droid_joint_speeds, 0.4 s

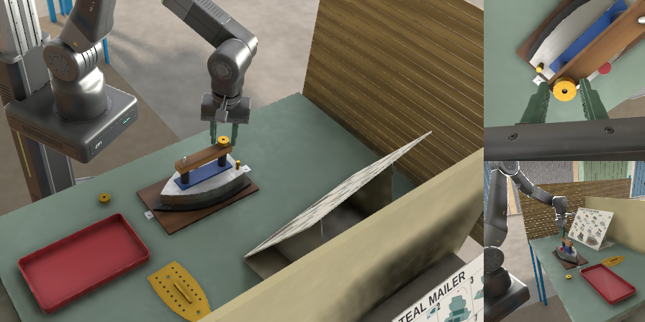R joints -3 33 84 0 63 66, 552 -35 149, 0 0 -100, -89 -45 0, 37. Torso joints 460. Base. Camera 1009 -903 1036, -30 65 -70, 87 48 7

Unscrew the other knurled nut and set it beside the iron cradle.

[0.00, -0.01, 0.01, 0.00, -0.02, 2.08, 0.66, 0.000, 0.000, 0.000, 0.000]
